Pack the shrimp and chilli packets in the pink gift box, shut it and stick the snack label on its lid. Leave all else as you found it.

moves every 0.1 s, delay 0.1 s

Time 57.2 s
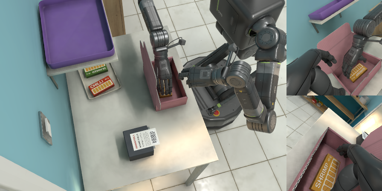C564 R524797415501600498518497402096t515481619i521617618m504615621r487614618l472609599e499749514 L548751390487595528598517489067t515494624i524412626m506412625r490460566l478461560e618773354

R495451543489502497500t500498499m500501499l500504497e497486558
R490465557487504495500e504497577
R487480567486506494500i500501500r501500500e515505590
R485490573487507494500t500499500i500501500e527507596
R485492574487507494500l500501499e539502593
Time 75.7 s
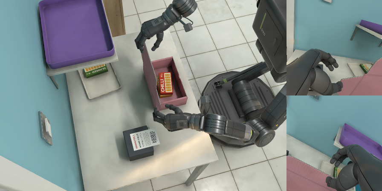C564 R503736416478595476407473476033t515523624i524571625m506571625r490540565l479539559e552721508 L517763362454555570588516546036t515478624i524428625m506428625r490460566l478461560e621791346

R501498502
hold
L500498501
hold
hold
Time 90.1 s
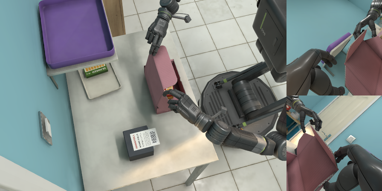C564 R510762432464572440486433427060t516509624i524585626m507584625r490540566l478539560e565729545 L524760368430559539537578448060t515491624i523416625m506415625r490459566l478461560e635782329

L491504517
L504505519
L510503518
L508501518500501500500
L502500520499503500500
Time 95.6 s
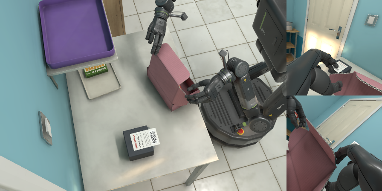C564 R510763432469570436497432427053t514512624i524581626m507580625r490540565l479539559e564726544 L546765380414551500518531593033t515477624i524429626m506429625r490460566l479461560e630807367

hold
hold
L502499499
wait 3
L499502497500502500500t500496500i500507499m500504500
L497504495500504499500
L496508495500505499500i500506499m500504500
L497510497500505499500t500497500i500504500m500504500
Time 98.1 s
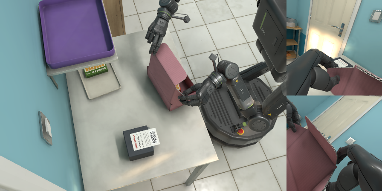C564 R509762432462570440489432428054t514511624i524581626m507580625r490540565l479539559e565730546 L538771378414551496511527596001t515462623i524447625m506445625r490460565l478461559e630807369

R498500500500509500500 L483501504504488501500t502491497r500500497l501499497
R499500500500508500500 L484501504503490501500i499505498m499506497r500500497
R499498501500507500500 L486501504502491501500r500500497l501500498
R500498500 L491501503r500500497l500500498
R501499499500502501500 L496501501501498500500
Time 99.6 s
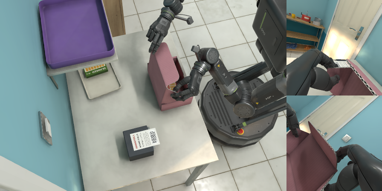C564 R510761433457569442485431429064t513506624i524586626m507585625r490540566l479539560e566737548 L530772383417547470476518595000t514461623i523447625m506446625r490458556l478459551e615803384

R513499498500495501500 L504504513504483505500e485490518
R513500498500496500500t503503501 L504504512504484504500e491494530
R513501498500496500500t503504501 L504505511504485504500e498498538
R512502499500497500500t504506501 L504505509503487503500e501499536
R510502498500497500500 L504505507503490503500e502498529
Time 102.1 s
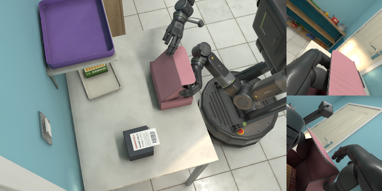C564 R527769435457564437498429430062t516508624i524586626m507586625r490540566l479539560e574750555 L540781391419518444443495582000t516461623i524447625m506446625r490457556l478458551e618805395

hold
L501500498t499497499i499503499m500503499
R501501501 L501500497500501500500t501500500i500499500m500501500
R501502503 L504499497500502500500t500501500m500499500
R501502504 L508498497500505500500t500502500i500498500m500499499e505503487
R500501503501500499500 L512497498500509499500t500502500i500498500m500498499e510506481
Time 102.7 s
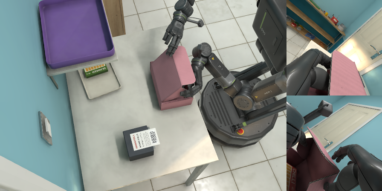C564 R527770436457564437499429429061t516509624i524586626m507586625r490540566l479539560e574750556 L540781390418518445444495582002t517461624i524445626m507445626r490457556l478458551e619806394

R500501502t501501500 L516497499501514498500t500503500i500497500m500498499e517509477
R500500501501500499500 L519496498502520497500t499509501i500490500m500491500r500500503l500501503e526511472
R501500501501500498500t500499500 L520494495502527497500t499514501i500486500m499485499r500501503e533510460
R501499501502500498500t499498500i500498499 L518493487501532495500t499511501m499487500r500502507l501502506e538506447
R501499500503500498500 L516493479501535493500m500495500r500501504e541498434
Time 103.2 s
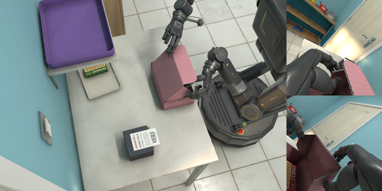C564 R527770437458566437497430429061t517511624i524587626m507586625r490540566l479539560e574748556 L547780390407522471469495595021t516470624i524436626m506434625r490458558l478459553e629810381

R501499500503500498500t499498500 L512491473500535490500r500500504l500500503e537486427
R503499500503500498500i500498500 L507488471499533488500r500500502l500500502e530474426
R503500500502500498500t499499500 L501484472496532486500r500500502e521462427
R505501500503500497500i500499501 L491476477487532484500r500500502e501450432
R506504501504500496500 L481469482477532482500t500498499l501500501e481441441
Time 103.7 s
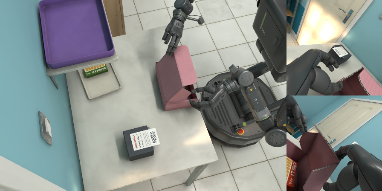C564 R528771437460570440495433426062t516508624i523586625m507586625r490540566l479539560e573742556 L552776380411539525526497597034t515478625i524429626m506429625r490459564l478461558e645801346

R508505501504500496500i501498501 L476467488474530482500t500499500i499500500l501500501e470442456
R508505502504500496500 L477470493475528483500r500501501e469447470
R508505502504500497500i501498500 L483476506476527485500e466457484
R508504502504500497500 L488482520476527485500e460464497
R507504502504500497500 L492489536476527485500e451471509
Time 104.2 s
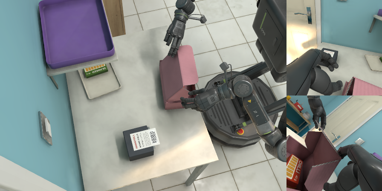C564 R531773438465576445490439422062t515508624i524585626m507586625r490540566l479539560e573736556 L543764376446574539571516568032t515476625i523429626m506429625r490460566l479461559e633775326

R505502501503500497500 L494493547476527485500e446472519
R504502501 L496497553476526485500
L497497554477526486500t500501500
Ri500501500 L497503552479523487500t504501500
Rt503507501 L497509548482520489500t509501500
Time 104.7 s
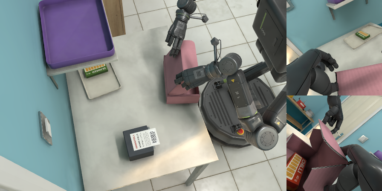C564 R533775439468580449487443419068t512502624i524584626m507586625r490540566l479539560e573732556 L541761396482596519597513522032t508476624i523429626m506429625r490460566l479461559e608761335

Rt505508501i500499500m500498500 L496514539487515491500t514498501
Rt504513501i500496500m500496500r500500498l500500498 L497515530491510494500t516494501
Rt503518501i500494500m500494500r500500497 L499514523t519490502
R500499500500500500500l501500497 L500498499500499501500t521492503i500495500m500495501
Rr500500497 Lt530488503m500495500
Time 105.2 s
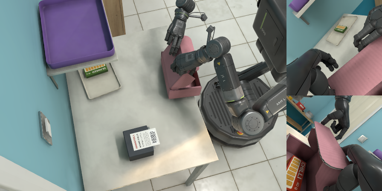C564 R532775441470579446488441420065t513502624i523582625m507582625r490540564l479539558e574732557 L541765409500600502600500495044t494488621i523429626m506429625r490460566l479461559e597756345

Rt502511500i501497500r500500497l501501497 Lt530487502
Rt500507500i501496500 Lt524489499
R503499495t499506500r500500497l500500498 Lt524490499
Rt499502500i501499500m500502500l500500498 Lt523490498
R501499493t500502500i501500500m500503500r500501497l500500498 L499500504
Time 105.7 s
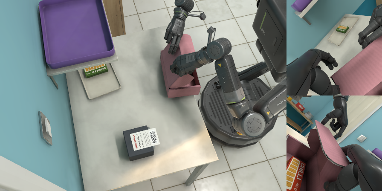C564 R531775442470579446487440421055t515510625i523582626m507580625r490540560l479540555e574731557 L541763406498600502600502496044t511483624i523424626m507425625r490460566l479461559e598755343

R499499491t500501500i501501500m500503500r499501499l500501499 L497500502501497500500t521489498
R495499489503500501500t499500500m500503500r499501500 L493500500t521490498
R491499487t499500500r500500502l500500502 L490499498501496501500
R488499484502499502500t499500500i501502500r500500503 L488499496501496501500
R487499482502499502500m500501500r500500503l500499503 L486499495501496501500
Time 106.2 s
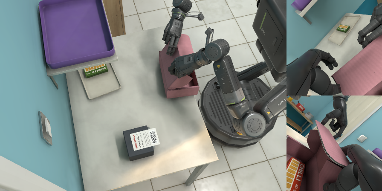C564 R529775441471579446488441421061t516506624i523582626m507584625r490541559l479541553e572729555 L538763404499600502600502497042t514481624i523424626m507424625r490460566l479461559e598755343

R485498482502499502500t500501500r500500503 L485498494501495501500t519491498
R484497482502499501500l501499502 L485498493501495501500
R484498482503499501500t500506500i500498500m500499500 L485499492501495501500t514492498
R484498482503499501500t499508501r500500499l501500499 L484500492501496501500t512493499
R485498482503499502500r500500498 L485500492501496501500t511493499
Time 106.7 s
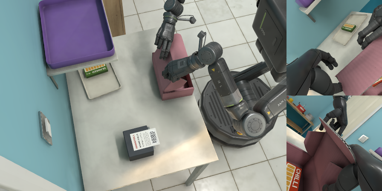C564 R520775435473578444491440420065t516504624i523584625m507584625r490541563l479539557e566725546 L531763399498600502600502501041t521480624i523424626m507424625r490460566l479461559e598754343

R487498483502499502500t499505500l500501498 L486500493501496501500t510494499
R489497485t499502500 L488500495t509494499
R491497487502500501500 L489500496500497501500t508494499
R496498490503500501500i501500500m500501500 Lt507495499
R500498493t499501500r500500501l500500501 L497500501t506495499
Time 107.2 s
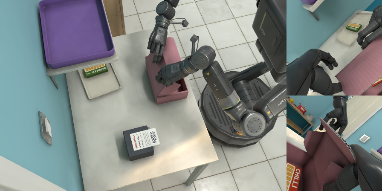C564 R512775429474578443493440420062t516506625i523583625m507583625r490541561l479540555e561722538 L525763394498600503600502504041t520480625i523424626m507424625r490460566l479461559e598753343

Ri501501500
Rr500500502 Lt506496500
Rt499503500i500499500r500500501 Lt506496500
Rt499504500i500497500m500499500r500500499 L501500502501498502500t506501500i500495500m500495500
Rl500500499 L503500500500499505500t506508500i500490500m500490500
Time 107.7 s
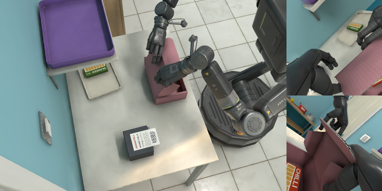C564 R512775429475579444493441420063t516506625i523584625m507584625r490541562l478540556e560721536 L524763394498600502600502504042t517481625i523424626m507424625r490460566l479461559e597753344

Ri500499500 L504500498500500509500t506509500
Rt499502500 L505501494499502514500t506509500
Rt499500500i500501500m500501500l501500500 L504503492499504518500t505506500
Rr500500501l501500501 L503505493499505520500t502504500
L502506495499506521500t498501500
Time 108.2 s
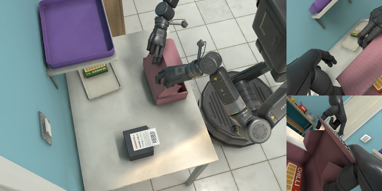C564 R512775428474579445494442419062t516506625i523583625m507584625r490541561l479540555e560721536 L525763392478597502597522499064t522493625i523415626m507415625r490460566l479461559e603757338

Rt498500500r500500502l500499502 L501505497499506520500t494499500e527519484
L501505499500507519500t493498500
Rr500500502 L502506501500508519500t493498500
Rt498504500i501499500m500499500 L503506502500509519500t494498499
Rt498507500i501497500m500498500r499500499l500501499 L503505502499510518500
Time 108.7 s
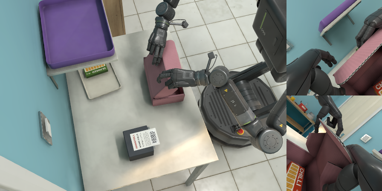C564 R512775428473580446493442419065t516504625i523584625m507584625r491541564l479539557e560721536 L524764392447585505584553487063t515492625i523415626m507415625r490460566l479461559e616766331

Rt498508500r499500497l501501498 L503505503499512517500
Ri501497500m500498500l501501498 L504504504499513517500
Rt499505500r500500497l500501498 L504503505499514516500t502502501
Rt500503500r500501498l500500499 L504502506498515514500
Rt500502500r500501500 L504501507497516512500t504501501
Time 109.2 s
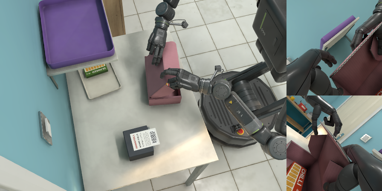C564 R512775428473580446493442419059t516508625i523582625m507582625r490541560l478541555e560721536 L525765395429568517562573470063t511492624i523414626m507415625r490460566l479461559e628773327

Rt499501500i501499500m500501500r500500501l501499501 L503501507496517510500t504500501
Rr500500502l501499502 L502501508495516507500t505499501
Rt499501500i501500500r500499502 L501501508493515505500
Rr500500502l500500502 L501501507492514503500t502499500
Rt498500500r500500502 L502500504493511502500t499500499
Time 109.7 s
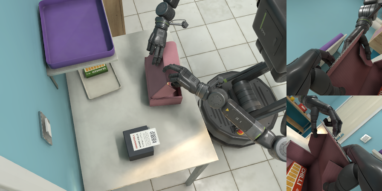C564 R512775428473579445493442419060t517508625i523583625m507583625r490541562l479539556e560721536 L526765400427561530541575448063t516492625i523415626m507415625r490460566l479461559e630764322

R501499500 L502499503495507501500
Rl500500501
hold
Rr500500501
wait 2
L503497499
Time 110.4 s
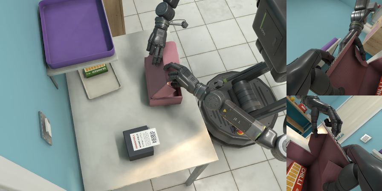C564 R512775428474579445493442419061t517507625i523584625m507583625r490541565l478539558e560721536 L527765401429562533535572441063t515493624i523414626m507415625r490460566l479461559e628752319

L505494497
Rl501500501 L509490492500501501500
L512487488500503502500
L509490483501504503500
L504495480501504503500
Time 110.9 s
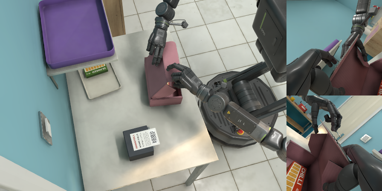C564 R512775428474579445493442419061t517507625i523584625m507583625r490541565l479539559e560721536 L530761397429561535533573440063t515493624i523414626m507415625r490460566l479461559e631748317

L497502481501505503500
L493505486501506503500
L490507492501506503500
L490507498501505504500
L492505504500504503500
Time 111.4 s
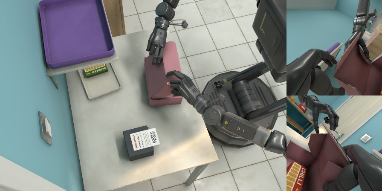C564 R512775428474579445493442419061t517507625i523584625m507583625r490541565l479539559e560721536 L527763390429556542523576439063t515493624i523414626m507415625r490460566l479461559e632740315

L495503508500503502500
L498500510500503502500
L499500509
L500499508
L500499507
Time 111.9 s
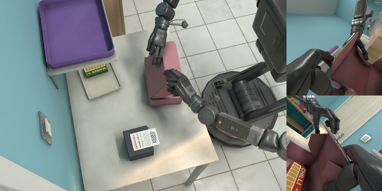C564 R512775428474579445493442419061t517507625i523584625m507583625r490541565l479539559e560721536 L525765394429553546517577438064t514493624i523414626m507415625r490460566l479461559e627742317

L501498506t501498501
L501499505
L501499503t502497501
Lt503496500
Lt503496500
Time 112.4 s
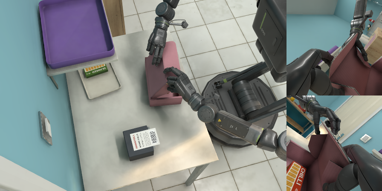C564 R512775428473579445493442419061t517506625i523583625m507583625r490541565l479539559e560721536 L525765395429554546517576438065t513494625i523414626m507415625r490460566l479461559e626742318

Lt503496500
Lt503496500
hold
R501499500500501500500
R501499501499504498500 L500500501t503497500
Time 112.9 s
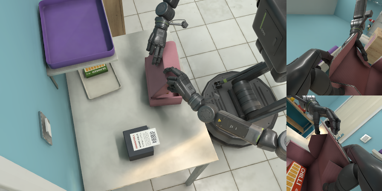C564 R512775428473579445493442419061t517506625i523583625m507583625r490541565l479539559e560721536 L525765395429554546518576438063t514492624i523414626m507415625r490460566l479461559e626742318

R500501502499508496500 L500501502
R500501505498512493500 L501502502501500501500
R500502507498515492500 L501502502
R499503510497516491500i500503500m500503500r500499501l500500501 L501503501500500501500t503498501
R499503512497517491500 L501502501500500502500
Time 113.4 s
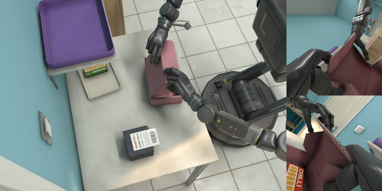C564 R511776430472580447473441424061t515506625i524582625m507583625r490541565l479539559e562729541 L525766396429553546517577438062t515491624i523414626m507415625r490460566l479461559e626744318

R498503514497516491500t500502500 L502503501500500502500
R498503514497515492500 L502504501500500502500t502500500
R498502513497514493500t500503499 L503503500500500503500i501502500
R498502511497513494500 L504504500
R499501508498510495500 L504503501500500502500t501501500i501503500
